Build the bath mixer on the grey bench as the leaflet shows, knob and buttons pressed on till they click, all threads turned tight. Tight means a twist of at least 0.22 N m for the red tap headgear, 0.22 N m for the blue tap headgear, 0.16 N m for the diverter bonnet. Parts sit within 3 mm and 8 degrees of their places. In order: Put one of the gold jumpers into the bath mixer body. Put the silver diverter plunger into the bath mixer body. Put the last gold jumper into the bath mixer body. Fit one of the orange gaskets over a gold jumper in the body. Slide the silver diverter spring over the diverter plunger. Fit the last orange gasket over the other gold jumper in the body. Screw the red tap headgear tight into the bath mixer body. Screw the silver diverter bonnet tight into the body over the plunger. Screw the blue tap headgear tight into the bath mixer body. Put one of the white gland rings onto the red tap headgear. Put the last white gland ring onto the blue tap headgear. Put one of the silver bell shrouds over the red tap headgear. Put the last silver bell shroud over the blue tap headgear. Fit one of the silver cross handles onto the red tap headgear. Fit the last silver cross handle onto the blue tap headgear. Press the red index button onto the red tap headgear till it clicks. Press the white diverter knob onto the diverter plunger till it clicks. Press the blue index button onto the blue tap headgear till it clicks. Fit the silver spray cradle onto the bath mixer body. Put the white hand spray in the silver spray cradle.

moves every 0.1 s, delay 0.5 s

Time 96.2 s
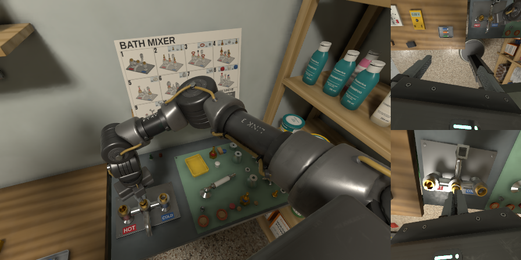C543 R449658326500600500577500563008e501563341 L398560274500600500600500508110e375483215 E473543

R500505500
R500505500
R500506500
R500506500
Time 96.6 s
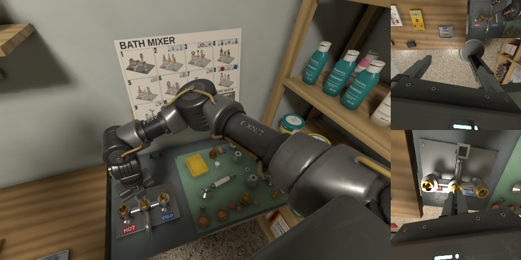C543 R449661326500600500577500563008e501565340 L398560274500600500600500508110e375483215 E473543

R500505500
hold
hold
R500500500
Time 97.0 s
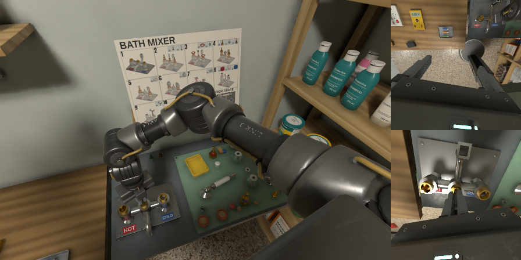C543 R449664326500600500577500563008e501567340 L398560274500600500600500508110e375483215 E473543

hold
hold
hold
hold
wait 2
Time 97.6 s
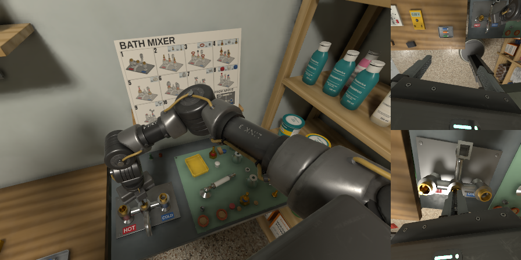C543 R449665326500600500577500563008e501567340 L398560274500600500600500508110e375483215 E473543

hold
R500500500500500500515
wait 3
R502499497
R508495487
R517492480
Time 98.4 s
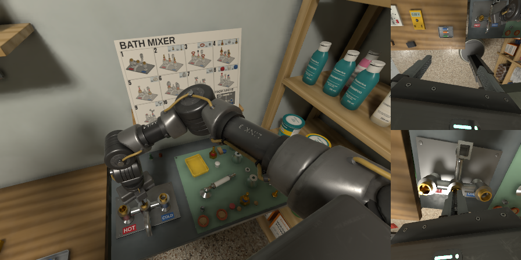C543 R449665326500600500577500563023e501567340 L398560274500600500600500508110e375483215 E473543

R533493484499500499500
R548496492498500499503
R555499502498500498500
R557502509498500498500
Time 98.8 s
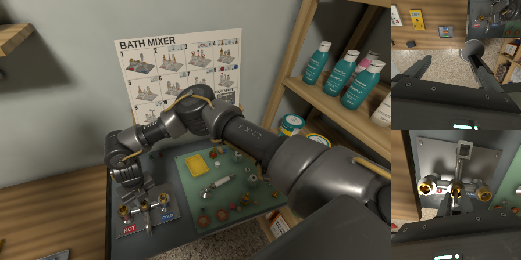C543 R450664325500600500577500563023e501567340 L398560274500600500600500508110e375483215 E473543

R557503512497500498500
R556503512e550497516
R556503511498500498500
R556502511498500498500
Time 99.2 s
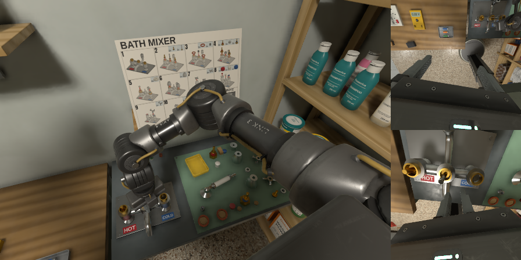C543 R465662320501600499577500563025e515567348 L398560274500600500600500508110e375483215 E473543

R555502511498500498500
R555503511498500498500
R556503512498500498500
R556502512498500498500
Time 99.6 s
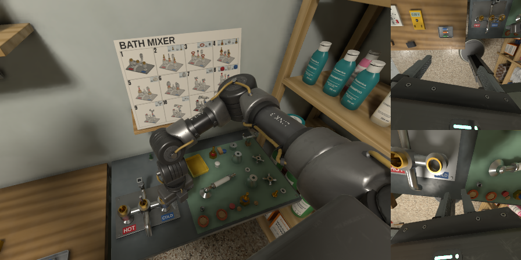C544 R489663324503600496577500563026e536566355 L398560274500600500600500508110e375483215 E473543

R555502511498500498500e554494493
R556502511498500498500e553491490
R555502511498500498500
R555502511498500498500
